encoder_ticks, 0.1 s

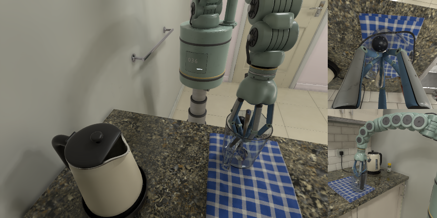R joints -39 25 6 8 -4 22 -26, 604 319 116, 13 5 -99, 58 81 12, 0, tips 0 -8 189, 5 -2 190, 3 4 191, -3 5 189, -7 -2 191. Torso joints 370. Camera 1020 280 522, -68 -39 -63, -46 89 -5
1608,2328,2121,2134,1998,2304,1747,0,0,-8,189,5,-2,190,3,4,191,-3,5,189,-7,-2,191,370

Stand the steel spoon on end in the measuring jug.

1608,2328,2121,2134,1998,2304,1746,3,-1,4,184,-8,3,183,-5,-6,186,4,-5,183,10,-1,183,370
